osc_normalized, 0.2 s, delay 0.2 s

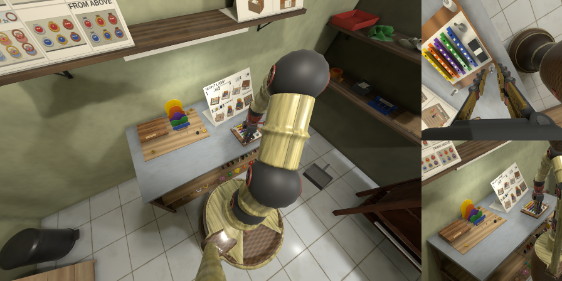R 372 -300 77, 1 0 -100, -87 49 -1, 26. Base. Camera 36 153 868, 47 -26 -85, -49 -87 0

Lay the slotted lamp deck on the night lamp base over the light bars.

[0.154, 0.287, 0.022, -0.010, -0.085, -0.228, 0.67, 0.000, 0.000, 0.000]
